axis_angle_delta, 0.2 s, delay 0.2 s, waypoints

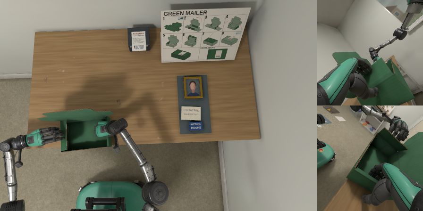R 578 -87 819, 0 -4 -100, -7 100 -4, 58, tips 15 10 124, 21 85 125, 5 82 125, -12 83 121, -27 85 109. L 552 130 898, 20 -76 -63, -8 62 -78, 53, tips 15 -13 124, 22 -81 125, 4 -81 125, -12 -81 121, -27 -83 109. Base. Camera 526 -355 1928, 18 0 -98, 0 -100 0

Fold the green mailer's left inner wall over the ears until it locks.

right position: 0.0 -0.3 -1.7; rotation: -1.00 0.04 -0.05 2.3; gripper: 6.1; thumb: 0.0 0.0 0.0; index: -0.2 -0.3 0.0; middle: 0.0 0.6 0.1; ring: 0.0 0.0 0.0; little: 0.0 0.0 0.0
left position: 0.8 -0.5 -0.7; rotation: 0.90 -0.19 0.38 10.5; gripper: 5.6; thumb: 0.0 -0.1 0.0; index: -0.1 -0.3 0.0; middle: 0.0 0.0 0.0; ring: 0.0 -0.1 0.0; little: 0.0 0.0 0.0
base: 0.0 0.0 0.0
